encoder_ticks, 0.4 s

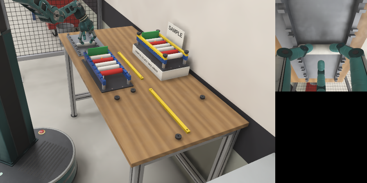R joints -92 42 49 -33 -76 -97, 106 564 47, -12 12 -99, -96 -27 9, 45, tips 0 -31 152, 27 15 152, -27 15 152. Torso joints 710. Base. Camera 917 -830 756, -23 79 -57, 94 33 7
1006,2526,2608,1672,1179,943,45,0,-31,152,27,15,152,-27,15,152,710,0,0,2048

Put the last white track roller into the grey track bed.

1005,2523,2605,1671,1184,949,45,0,-31,152,27,16,152,-27,16,152,710,0,0,2048
